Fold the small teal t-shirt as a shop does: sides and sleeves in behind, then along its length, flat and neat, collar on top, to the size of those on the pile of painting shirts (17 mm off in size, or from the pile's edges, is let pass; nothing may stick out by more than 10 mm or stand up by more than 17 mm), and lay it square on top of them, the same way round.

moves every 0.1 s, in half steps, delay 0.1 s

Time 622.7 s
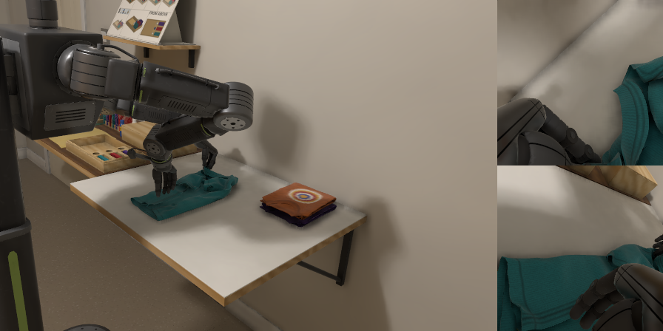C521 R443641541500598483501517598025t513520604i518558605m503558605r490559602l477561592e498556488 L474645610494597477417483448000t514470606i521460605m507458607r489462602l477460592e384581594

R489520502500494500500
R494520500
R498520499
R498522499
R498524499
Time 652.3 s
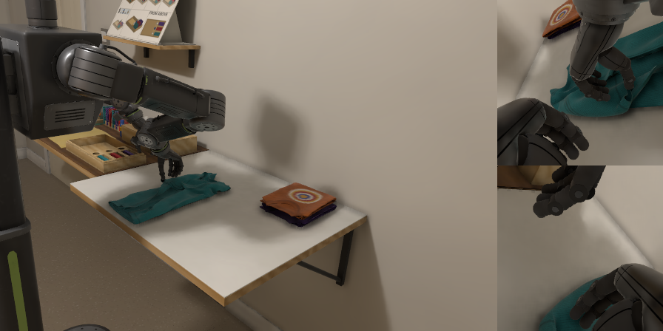C521 R441643582499600498547503588026t513520605i517558606m503559605r490559602l477561592e480567513 L419628600491600500400491503034t513484604i518438605m503437605r490437602l477436592e328562609

R497520497
R499518497
R499516497
hold
R501506498
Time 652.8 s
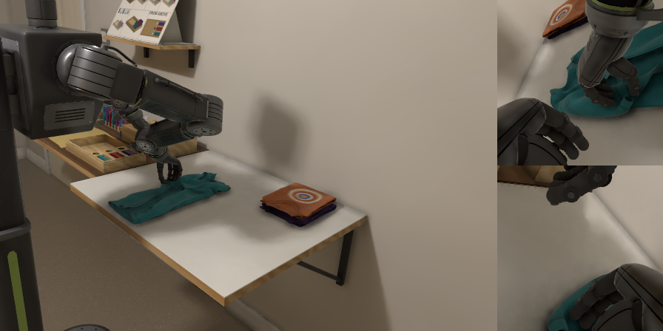C521 R440646582500600500547501588026t513520605i517558606m503559605r490559602l477561592e479570513 L419628600491600500400491503034t513484604i518438605m503437605r490437602l477436592e328562609

hold
hold
hold
Rt500503500i500496500m500497500r500498500l500497500
Rt500505500i500494500m500495500r500496500l500495500
Rt500505500i500494500m500494500r500496500l500495500
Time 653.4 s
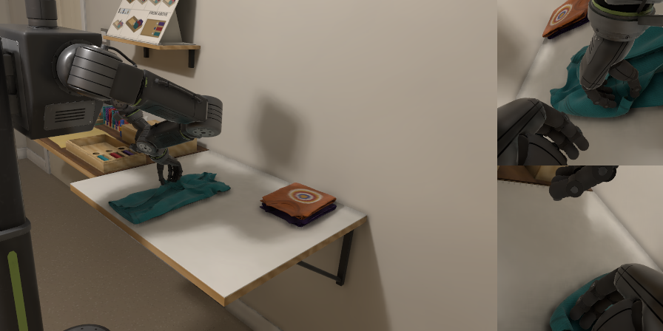C521 R440647582500600500547500588024t513521605i517558606m503558605r490558602l477560592e478570513 L419628600491600500400491503034t513484604i518438605m503437605r490437602l477436592e328562609

Rt500505500i500494500m500494500r500496500l500495500
Rt500505500i500494500m500494500r500496500l500495500
Rt500505500i500494500m500494500r500496500l500495500
Rt500505500i500493500m500494500r500496500l500495500
Rt500505500i500493500m500494500r500496500l500495500
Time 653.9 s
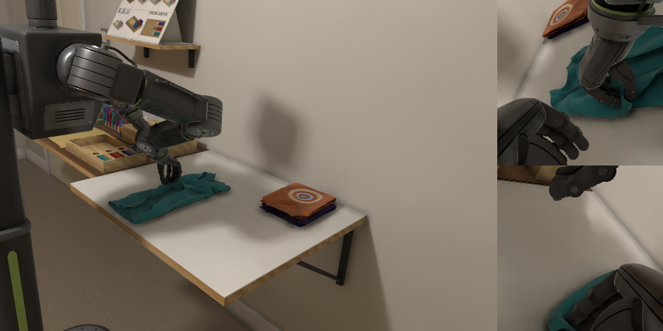C521 R440647582500600500547500588007t513529605i517548606m503549606r490552602l477552592e479570513 L419628600491600500400491503034t513484604i518438605m503437605r490437602l477436592e328562609

Rt500505499i500492498m500494499r500496500l500495500
Rt500506499m500494499r500496500l500495500
Rm500494499r500496500l500495500
Rt500505499i500497499m500498499r500493500l500494500
Rt501511496i499493497m500497498r500492500
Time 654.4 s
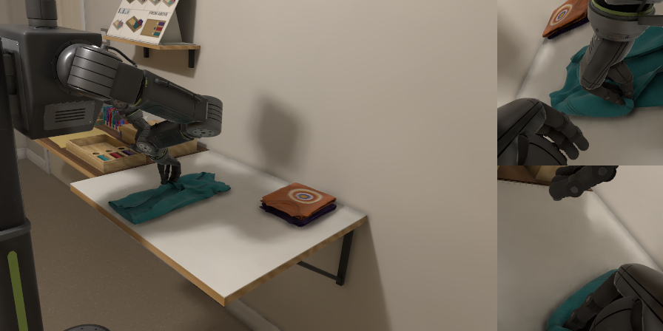C521 R440647582500600500547500588000t513531605i518542606m503541606r490546602l477544592e479570513 L419628600491600500400491503034t513484604i518438605m503437605r490437602l477436592e328562609

Rt501517494i499490496m501495497
Rt501518493
hold
hold
Ri498490496
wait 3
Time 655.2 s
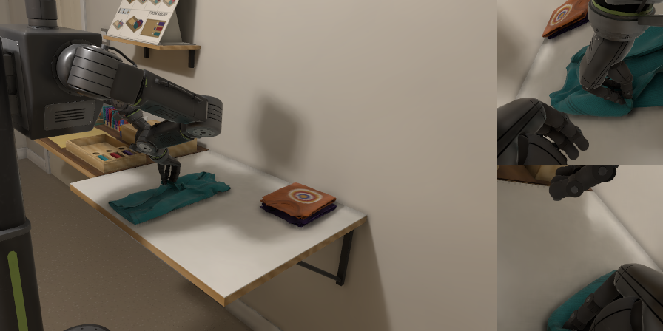C521 R440647582500600500547500588000t513532605i517542605m504541606r490538602l477540592e479570513 L419628600491600500400491503034t513484604i518438605m503437605r490437602l477436592e328562609

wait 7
R499498497
R498494499
R498490499
R497486501
R497484501
R499480504e502484507
R499478504
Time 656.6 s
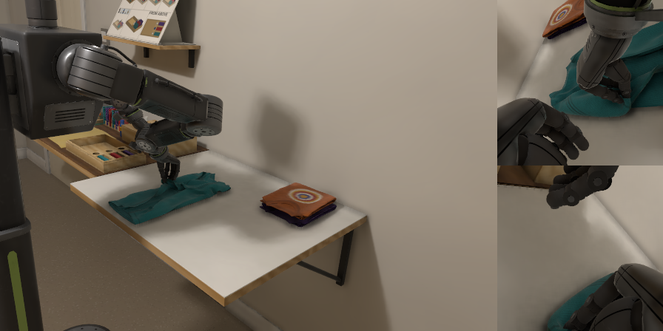C521 R440645582500600500547500588000t513532605i517542605m504541606r490538602l477540592e479569513 L419628600491600500400491503034t513484604i518438605m503437605r490437602l477436592e328562609

R500476504
R500474504500498500500
R502474505
R502476505500496500500
R505478504
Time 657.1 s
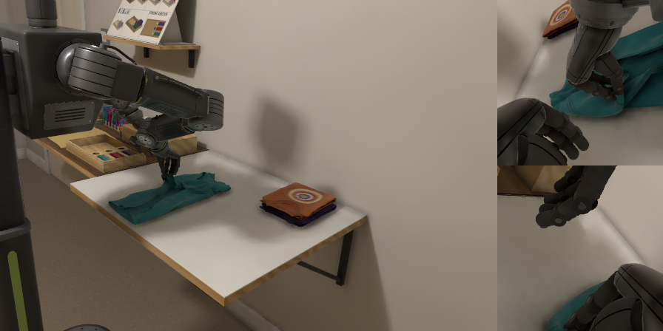C521 R440641584500600500546500589000t513532605i517542605m504541606r490538602l477540592e479566514 L419628600491600500400491503034t513484604i518438605m503437605r490437602l477436592e328562609

R505478504500496500500
R505482504
R503484503502496501500
hold
hold
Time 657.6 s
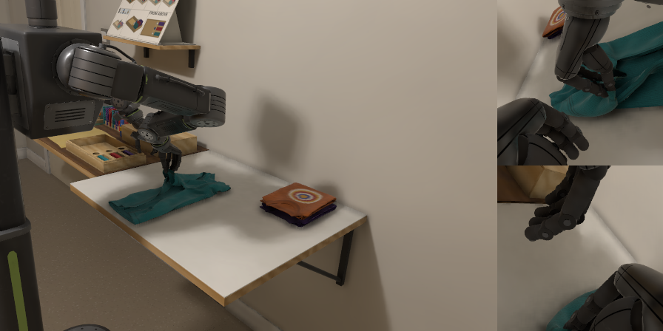C521 R441638585500600500544500590000t513532605i517542605m504541606r490538602l477540592e480564514 L419628600491600500400491503034t513484604i518438605m503437605r490437602l477436592e328562609

hold
hold
R503494499499496497500
R503490499498492495500
R504486500497488490500
R504484500495486490500
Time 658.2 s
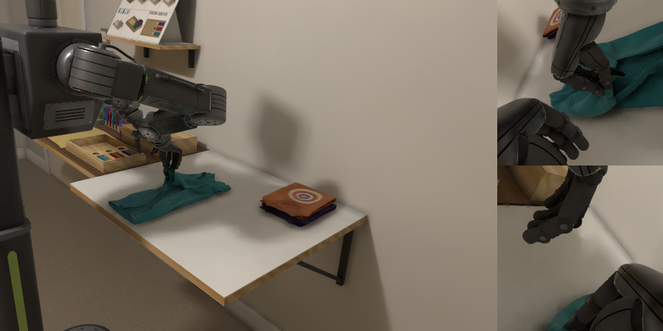C521 R441636585501600499542500591000t513532605i517542605m504541606r490538602l477540592e481563514 L419628600491600500400491503034t513484604i518438605m503437605r490437602l477436592e328562609

R506482500496484488500
R506482502496482488500e502468511
R508482501496480488500e502468511
R509482499495478485500
R509482499495478485500
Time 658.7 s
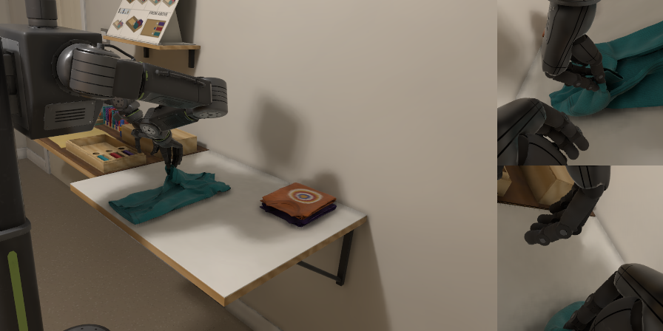C521 R443633586509600497531500595000t513532605i517542605m504541606r490538602l477540592e481558516 L419628600491600500400491503034t513484604i518438605m503437605r490437602l477436592e328562609

R510482497496476483500
R510486495496476483500
R511488493496476482500e506490496
R512490492498478482500e508502490
R512492490498478482500e509504488
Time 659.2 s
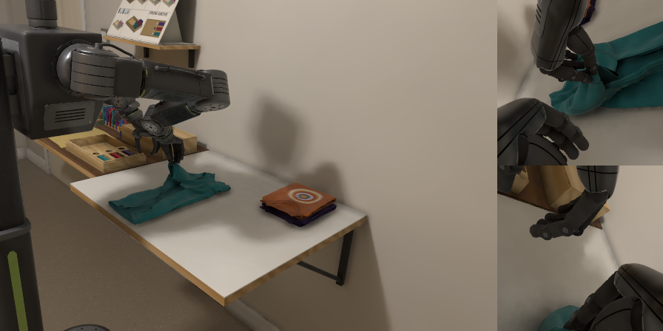C521 R445631586521598497515500599000t513532605i517542605m504541606r490538602l477540592e482554517 L419628600491600500400491503034t513484604i518438605m503437605r490437602l477436592e328562609

R512494490500478483500
R511496489499478485500
R511498489499480485500
R509498488499482487500e508502490
R509500488500484487500e509506488
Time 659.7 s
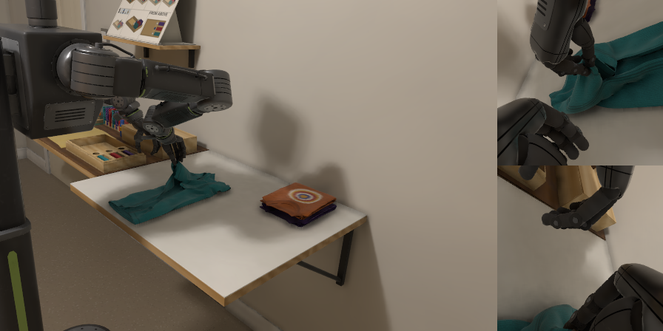C521 R448630584532595500501500600000t513532605i517542605m504541606r490538602l477540592e483553515 L419628600491600500400491503034t513484604i518438605m503437605r490437602l477436592e328562609

R508498490500486489500e510512485
R505500491
R504498495500494496500
R501498496
hold
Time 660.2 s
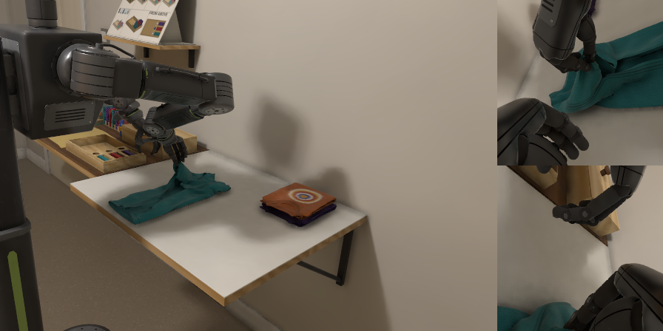C521 R449630583537593502493500600000t513532605i517542605m504541606r490538602l477540592e485555513 L419628600491600500400491503034t513484604i518438605m503437605r490437602l477436592e328562609

hold
R501500496501504503500
R504500495500506506500
R507500494501510509500
R507498492500512511500
R507498492502514511500
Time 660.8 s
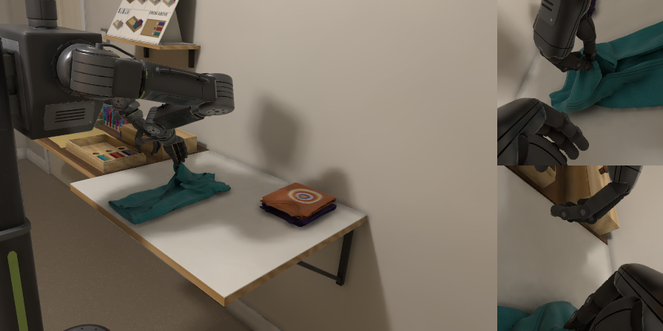C521 R449630583535594501495500600000t513532605i517542605m504541606r490538602l477540592e485555512 L419628600491600500400491503034t513484604i518438605m503437605r490437602l477436592e328562609

R508498490501516513500
R510500491501516515500
R510500491501518515500
R511502489501518515500
R511502489503520516500
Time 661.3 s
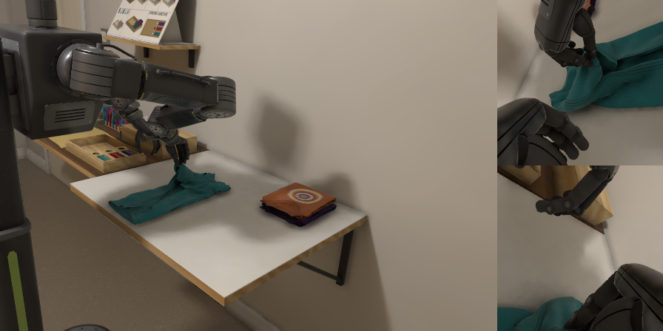C521 R451630581527596499506500600000t513532605i517542605m504541606r490538602l477540592e487557509 L419628600491600500400491503034t513484604i518438605m503437605r490437602l477436592e328562609

R511504487503522516500
R513506488502522518500
R514508486502524518500
R514510486504524517500e508514479
R515512484504526517500e508514479
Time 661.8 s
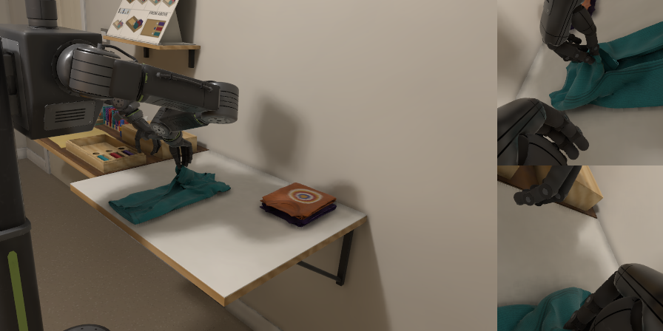C521 R453631580515599497520500598000t513532605i517542605m504541606r490538602l477540592e489559505 L419628600491600500400491503034t513484604i518438605m503437605r490437602l477436592e328562609

R515516484505526515500
R512518485505526515500
R509520486506526513500
R502524488507524511500
R497526490505522508500
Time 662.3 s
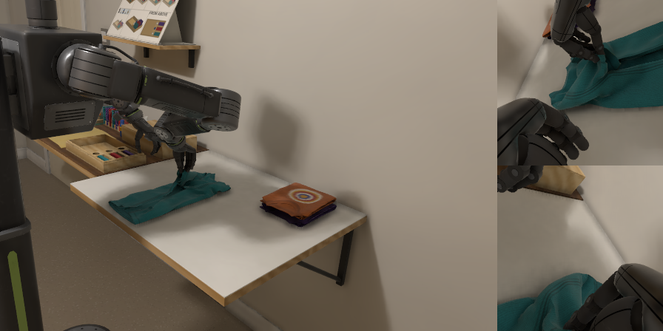C521 R455634577504600498537500593000t513532605i517542605m504541606r490538602l477540592e490563501 L419628600491600500400491503034t513484604i518438605m503437605r490437602l477436592e328562609

R489528494504520506500
R483528500502518505500
R475528503501516503500
R472526507500514500500
R469524508
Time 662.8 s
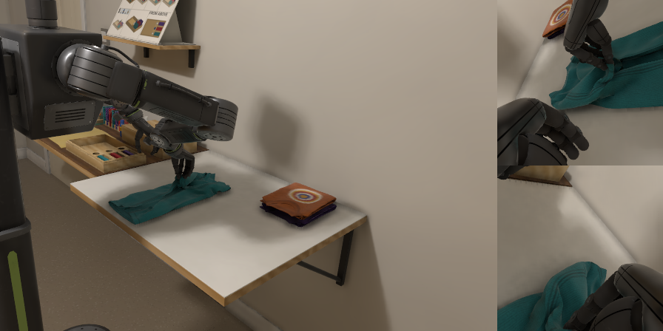C521 R453640577500600500549500587000t513532605i517542605m504541606r490538602l477540592e487569501 L419628600491600500400491503034t513484604i518438605m503437605r490437602l477436592e328562609

R469522510500506500500
R469520510e474516524
R471518508e476512523
R474516507
R476512506
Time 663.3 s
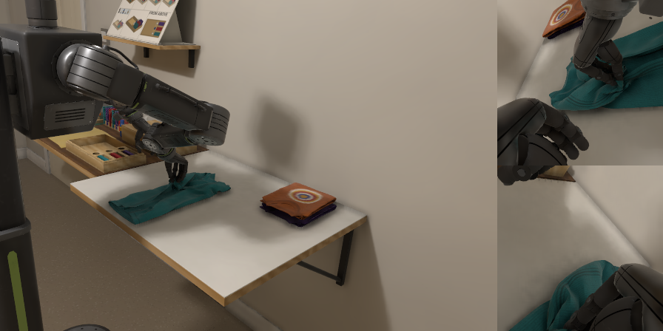C521 R447644579500600500553500585000t513532605i517542605m504541606r490538602l477540592e482573506 L419628600491600500400491503034t513484604i518438605m503437605r490437602l477436592e328562609

hold
hold
R496500499
hold
hold
hold
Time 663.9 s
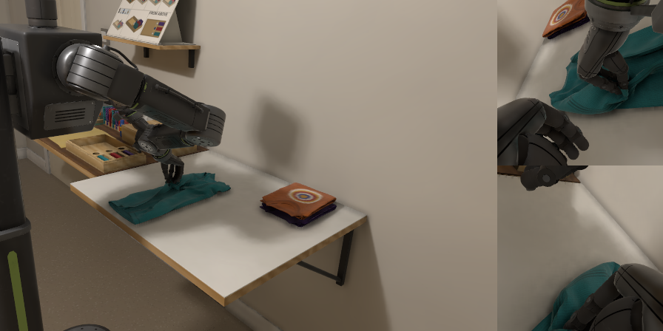C521 R444646580500600500553500585000t513532605i517542605m504541606r490538602l477540592e480575507 L419628600491600500400491503034t513484604i518438605m503437605r490437602l477436592e328562609

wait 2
Rt501513495i500495498m500499498r499504501l499504501
Rt500500499i501506501m499508500r499512501l498510501
Rt500490499i501511500m500514500r499521502l499518501
Rt500488500i500517501m500513500r500513500l501514500
Rt500489500i500514499m500510500r501507499l501509499
Rr501504499l501505499
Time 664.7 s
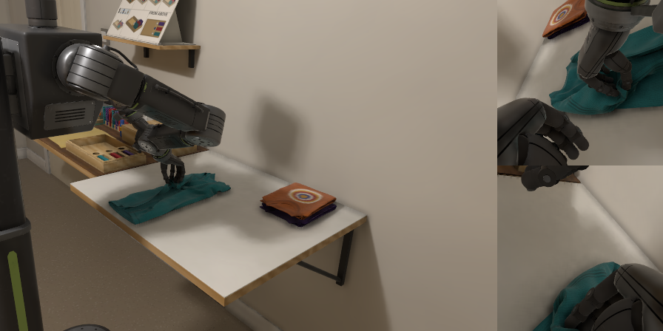C521 R444646580500600500553500585014t512525604i518551606m504553605r489555604l475555593e480575508 L419628600491600500400491503034t513484604i518438605m503437605r490437602l477436592e328562609

Rt500498500i500503499
hold
hold
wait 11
R501492498
R501484498500498500500
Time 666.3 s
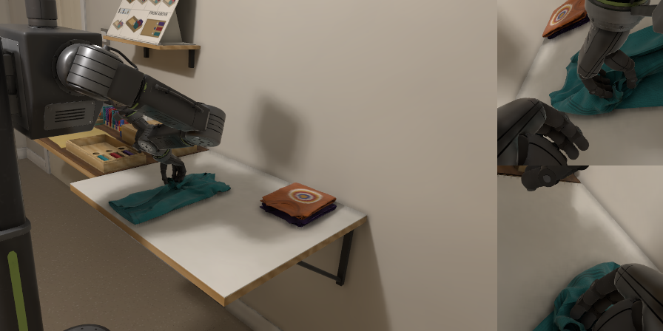C521 R444646580500600500553500585026t512520604i517559605m503558605r490559603l476560592e480575508 L419628600491600500400491503034t513484604i518438605m503437605r490437602l477436592e328562609

R501476498497498501500
R501470496497496501500
R502464494497496503500
R503462493497496503500
R506460489495496502500 L502498494500498500500
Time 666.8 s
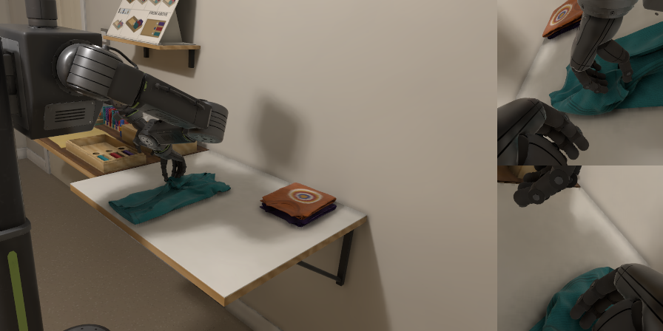C521 R444641580499600498551502586026t512520604i517559605m503558605r490559603l476560592e482573507 L419628600491600500400491503034t513484604i518438605m503437605r490437602l477436592e328562609

R509460488495494502500 L505496493500496500500
R513460483495492502500e522466491 L508496490500494500500
R518462481495492502500 L511494489499492502500
R522464476495490502500 L513494488499490502500
R526466471494490504500 L513494488499488502500
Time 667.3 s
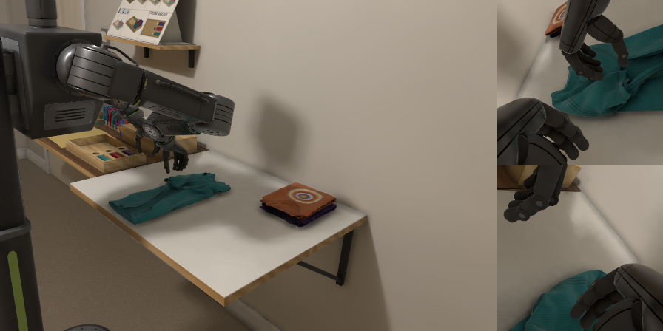C521 R446634577498600495547505588026t512520604i517559605m503559605r490559603l476560592e486567506 L420627599491600500400491500034t513484604i518438605m503437605r490437602l477436592e329562609

R529468468494490504500 L516494487499488502500
R532472465494490504500 L516494485501486503500
R531474463495490502500 L516492485501486503500
R531476463495490502500 L516492485501486503500
R533478463495490502500 L516492485499486502500
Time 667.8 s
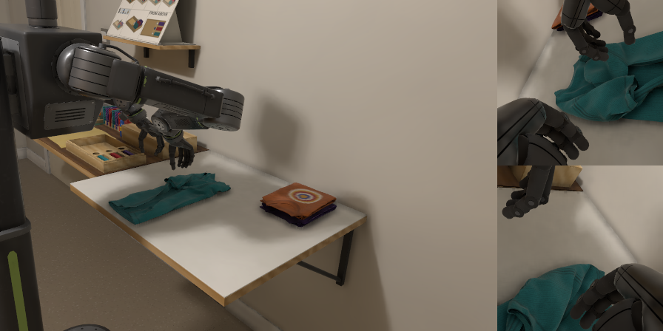C521 R452628571496600491541510591026t512520604i517559605m503559605r490559603l476560592e492562499 L423626597489599499401489492034t513484604i518438605m503437605r490437602l477436592e332564609

R533482463495490502500e525472462 L516492485499486502500
R533484463496492500500e523472462 L517494483499486502500
R532486465497492501500 L516494485501486503500
R530486466497494501500 L516494485501486503500
R527488468497494501500 L516494487501488503500
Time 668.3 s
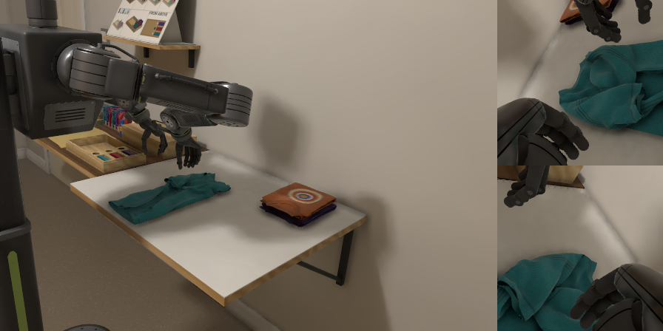C521 R458625565495599489535512593026t512520604i517559605m503559605r490559603l476560592e497557491 L426625595488599497402488482034t513484604i518438605m503437605r490437602l477436592e336566610

R527490469497494501500 L514494486499488502500
R523490472498494499500 L513494488499488502500
R522492476498494499500 L511494489500490500500
R519492477 L508494490500492500500
R513494483500496500500 L507496492500494500500
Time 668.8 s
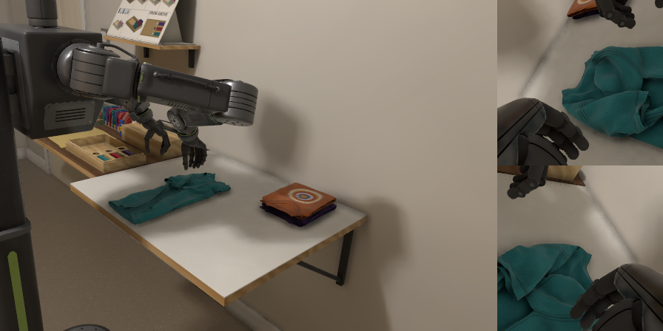C521 R463623559496599487532514594026t512520604i517559605m503559605r490559603l476560592e499554484 L429624592487599496404486475034t513484604i518438605m503437605r490437602l477436592e340568610

hold
R502498494
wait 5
L496498499
hold
hold
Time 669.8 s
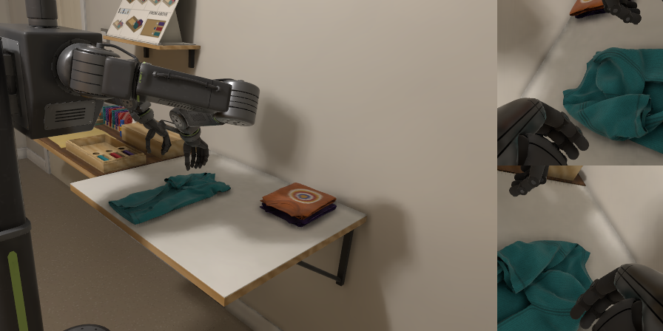C521 R465623558496599487530514594026t512520604i517559605m503559605r490559603l476560592e500553481 L430624592487599496405486473034t513484604i518438605m503437605r490437602l477436592e341569609

L498500499
hold
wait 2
R497502503500502500500t500503500i500497500m500498500r500497499l500498500 L498498499502502501500
R493504506t501505499i500499500 L496500500
R489508511502504501500t500502500m500498500r500498500 L493500502500504500500
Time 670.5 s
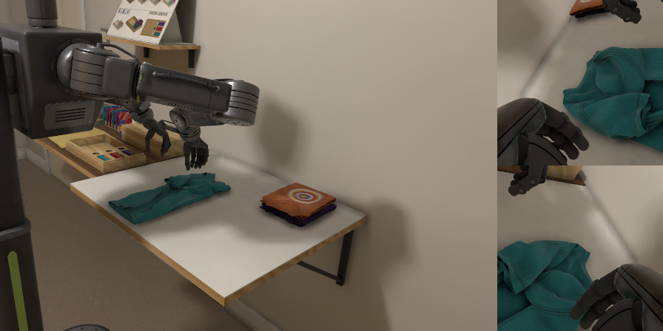C521 R464623558496599487531514594024t512521604i517557605m503558605r490558602l476559592e500553481 L429624592487599496405486473034t513484604i518438605m503437605r490437602l477436592e341569609

R486510514503504499500t500503500i501500500 L492502503501506498500
R484512515503506499500t500507498i500497499m500498499 L490502503501508498500
R481514516503506499500t500501500i500501500m500499500 L490502505501508498500
R480514518504506500500t500497500i500499500m500501500e489514528 L488502504501508498500
R480516520504506500500t500495501i500500501m500501500 L489502507501508498500
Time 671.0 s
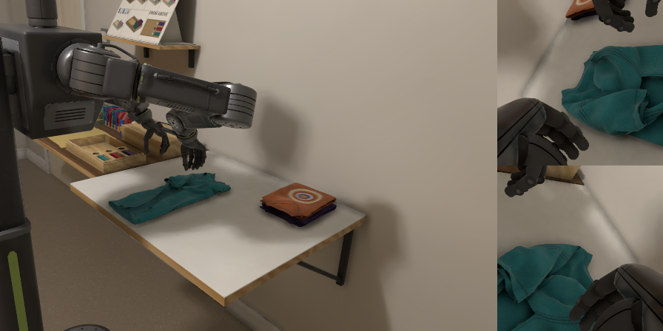C521 R462625561496599488534512593017t513526604i518557605m503555605r490557602l476558592e499556485 L428625593487599497404487477034t513484604i518438605m503437605r490437602l477436592e339568609

R480516520505508498500 L487502506501510498500
R479518522505508498500 L487502506501510498500
R479520522505508498500 L487502506501510498500
R479522522505508498500 L487504506500510500500
R479522522505510498500 L487502506500508500500
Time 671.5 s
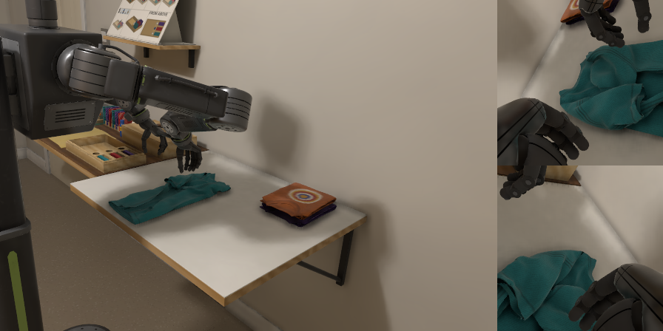C521 R458629566496600491539509592021t513522604i518556605m503556605r490557602l476558592e496559490 L426625595488599498402488483034t513484604i518438605m503437605r490437602l477436592e336567609

R480524520505512498500 L490502505500508500500
R480524520505512498500 L490502505501508498500
R480526520505512498500 L490502505499508497500
R480528518505512498500 L490502505501508498500
R483530517505512498500 L490502503501508498500
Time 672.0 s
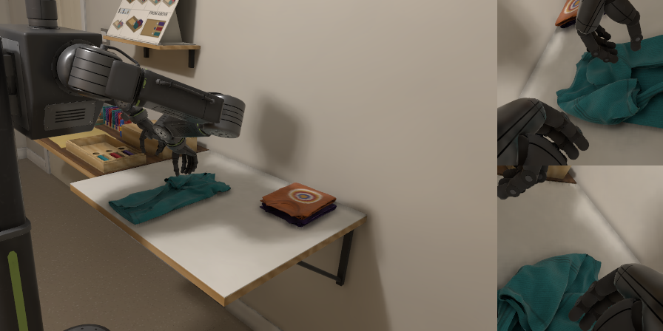C521 R454634570497600495545506589021t513522604i518556605m503556605r490557602l476558592e492565496 L424626596489599499401489489034t513484604i518438605m503437605r490437602l477436592e333566609

R484530515505510498500e478522524 L490502503501508498500
R487532512505510498500
R488532510503508497500 L496500500
R491532507503506497500 L498500499500502500500
R492532505503504497500
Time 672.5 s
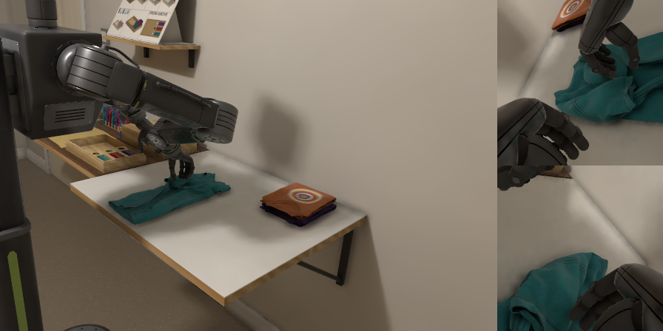C521 R452640574498600497552503586021t513522604i518556605m503556605r490557602l476558592e488570500 L422627597490599499401490492034t513484604i518438605m503437605r490437602l477436592e332565609

R495530502
R497530501504502500500
R498528499 L499498497
R499526497503500499500
R499522497
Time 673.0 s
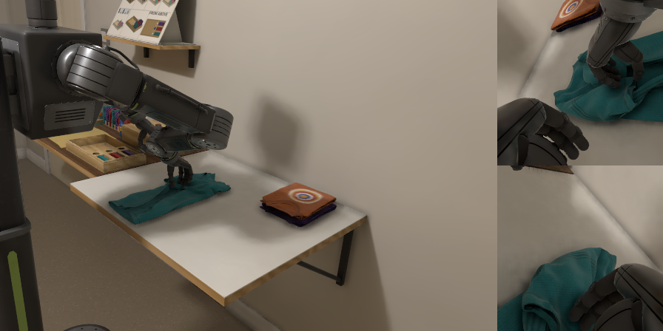C521 R451646575499600499553501585021t513522604i518556605m503556605r490557602l476558592e485574501 L422627597490599499401490493034t513484604i518438605m503437605r490437602l477436592e332565609

hold
R501508498
hold
hold
hold
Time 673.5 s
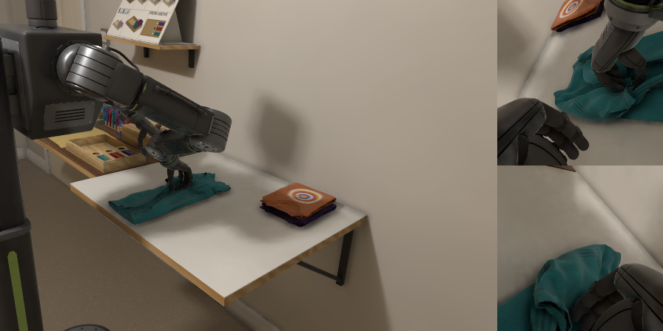C521 R451649575500600500553500585021t513522604i518556605m503556605r490557602l476558592e484576501 L422627597490599499401490493034t513484604i518438605m503437605r490437602l477436592e331565609

hold
Rt500502500i500497500m500498500r500497500l500496500
Rt500505500i500495500m500496500r500494500l500494500
Ri500495500l501494500
Rt500504500i500494500m500496500r500494500l501494500
Rt500504500i500494500m500496500r500494500l500494500
Rt500504500i500494499m500496500r500494500l500494500
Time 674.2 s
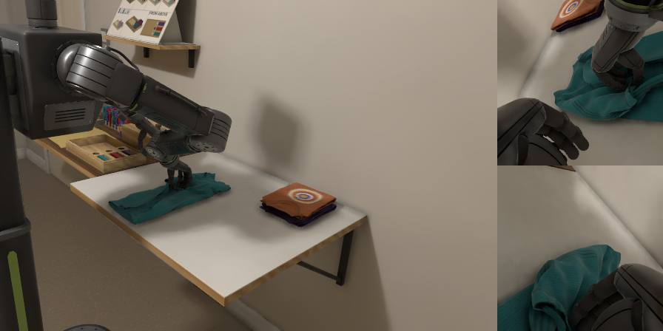C521 R451649575500600500553501585012t513527604i518551606m503552605r490550602l477551592e484576501 L422627597490599499401490493034t513484604i518438605m503437605r490437602l477436592e331565609

Rt500504500i500494499m500496500r500494500l500494500
Rt500504500i500495500m500496500r500494500l500494500
Rt500504500i500496500m500496500r500494500l500494499
Rt500505500i500494499m500495500
Rt500506500i500494498m500495500
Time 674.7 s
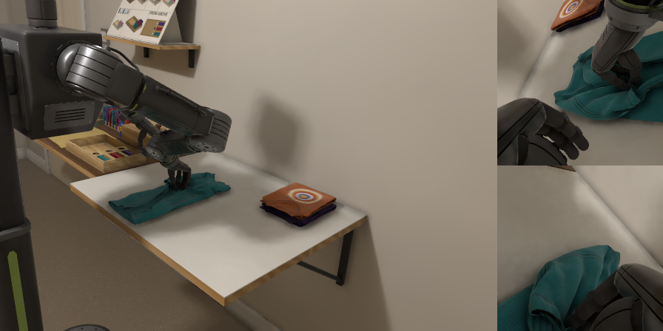C521 R451649575500600499553501585001t513531605i518544606m503546605r489541603l477542592e484576501 L422627597490599499401490493034t513484604i518438605m503437605r490437602l477436592e331565609

Rt500507499m500495500
Rt500505499i499497499m500495500
Rt501511497i499495498m500498499
Rt502517495i499492497m500497498
Rt502522492i498489495m501496497
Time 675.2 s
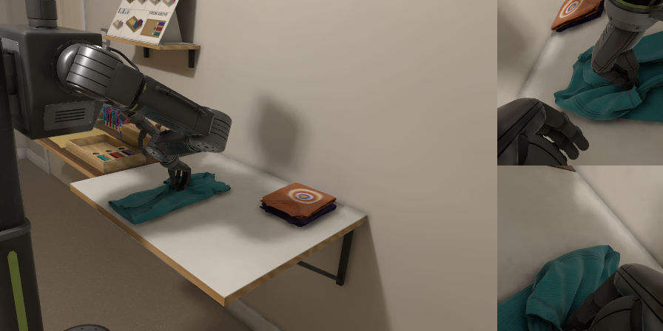C521 R451649575500600499553501585000t512532606i518541605m503541606r489539603l477540591e484576501 L422627597490599499401490493034t513484604i518438605m503437605r490437602l477436592e331565609

hold
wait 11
R499498497
R499494497
R501490498
R501484496
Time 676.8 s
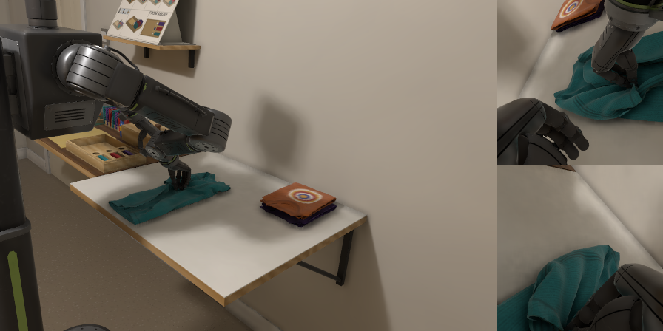C521 R451649575500600499553501585000t511534605i515542605m504541605r489539603l477540591e484576501 L422627597490599499401490493034t513484604i518438605m503437605r490437602l477436592e331565609

R503480497502498501500
R503478497
R503478497500496500500e511482500
R504478495500494500500e511480500
R507478494500492500500
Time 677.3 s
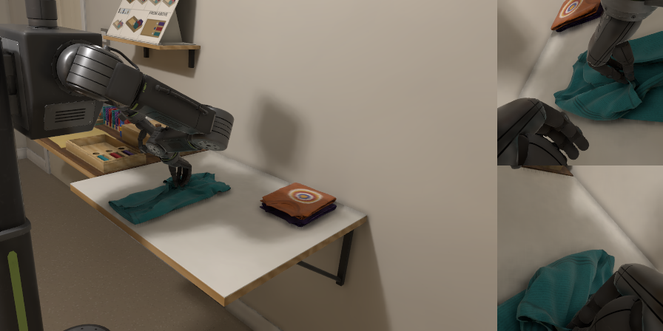C521 R451645575500600500552500586000t511534605i515542605m504541605r489539603l477540591e485574500 L422627597490599499401490493034t513484604i518438605m503437605r490437602l477436592e331565609

R511478493500490500500
R514482490500488500500
R519484490500486500500
R521488489500484500500
R524490488500482500500
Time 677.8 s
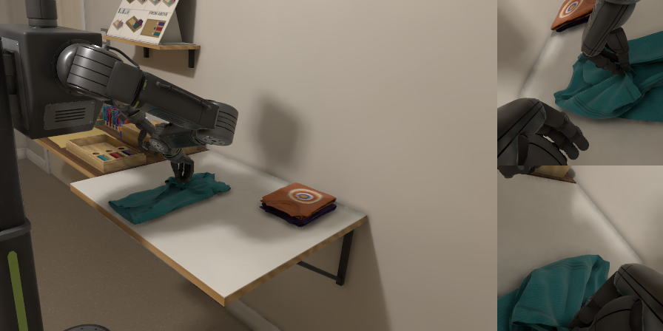C521 R453642574500600500546500589000t511534605i515542605m504541605r489539603l477540591e488570498 L422627597490599499401490493034t513484604i518438605m503437605r490437602l477436592e331565609

R526494486500480500500
R528496487500478500500
R530496488500476500500
R530498490500476500500
R529498492500478500500
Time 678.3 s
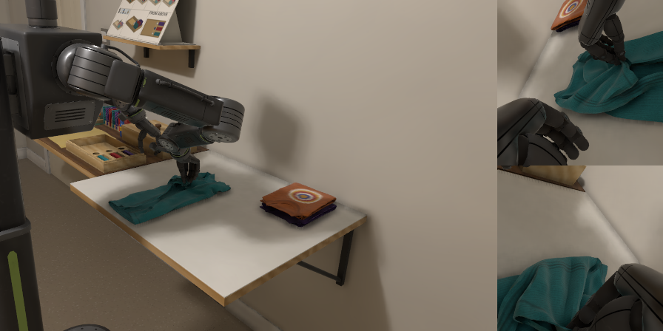C521 R458641572500600500534500594000t511534605i515542605m504541605r489539603l477540591e492566493 L422627597490599499401490493034t513484604i518438605m503437605r490437602l477436592e331565609

R530500494500480500500
R528500493502480501500e512476490
R527502495502482501500
R525502497502482501500
R522504498500484500500
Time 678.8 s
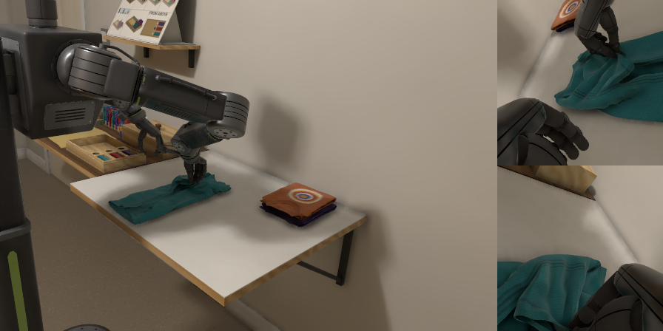C521 R464641571500600500520500598000t511534605i515542605m504542605r489539603l477540591e495562490 L422627597490599499401490493034t513484604i518438605m503437605r490437602l477436592e331565609

R522506498500484500500
R520508499500486500500
R518510498500488500500
R516510497500490500500
R513510499500490500500
